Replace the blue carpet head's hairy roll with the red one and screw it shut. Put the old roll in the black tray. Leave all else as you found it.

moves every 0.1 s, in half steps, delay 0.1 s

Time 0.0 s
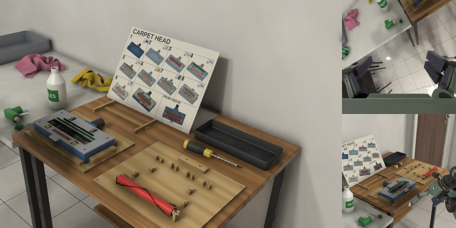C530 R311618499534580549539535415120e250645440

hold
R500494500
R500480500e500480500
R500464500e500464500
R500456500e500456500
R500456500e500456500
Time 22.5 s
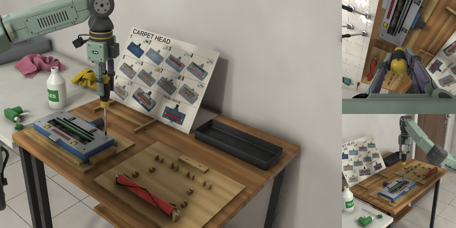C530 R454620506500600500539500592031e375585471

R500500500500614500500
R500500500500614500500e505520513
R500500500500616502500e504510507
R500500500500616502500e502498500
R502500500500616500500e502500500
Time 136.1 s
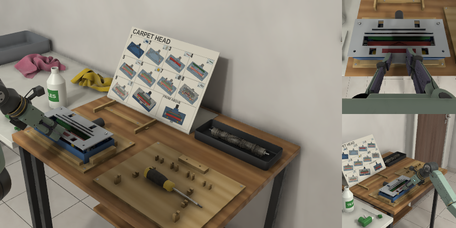C530 R413657504543576549575500434035e327661429

R500506500
R500504500
R500502500
hold
hold
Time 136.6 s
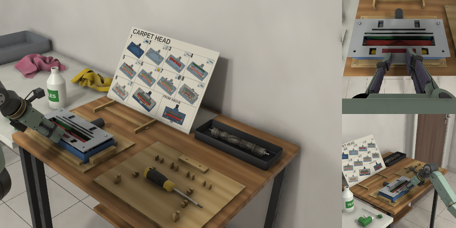C530 R413659503543576548575500434035e328662428

R500502500
R500504502
R500506502
R500506500
R500506498
R500504498
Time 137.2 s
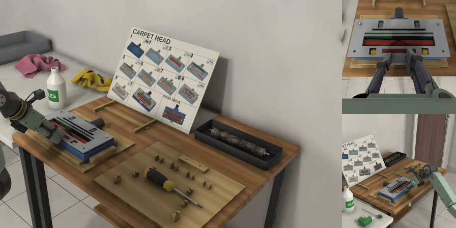C530 R413660504543576548575500434035e328663428

R500502500
hold
hold
R500500500500500500512
hold
hold
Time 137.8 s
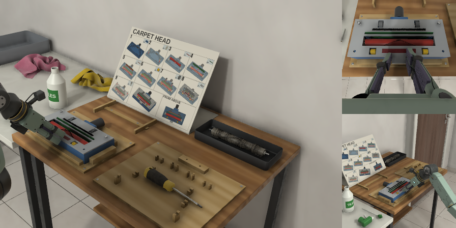C530 R413661504543576549575500434035e328664427

hold
hold
hold
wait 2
R500478498
R499456496498498502500
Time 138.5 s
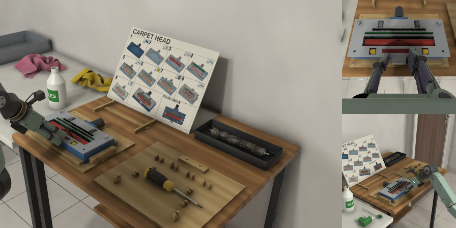C530 R413660504543576549575500434047e328664427

R508444492491490506500
R524446488484482510500
R540448485477474515500
R553450480471466517500
R575462469470456511500
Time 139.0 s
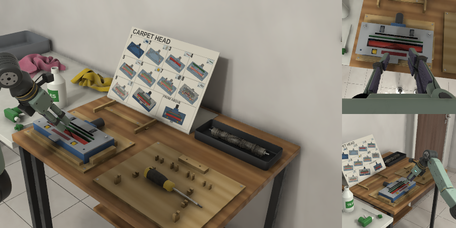C530 R419646500529586543584499446047e328643442

R596476460468446505500e574352590
R608492453469440499500e583342567
R607498449470438494500e595372557
R613500448470438493500e610412559
R613502448470438493500e615442556
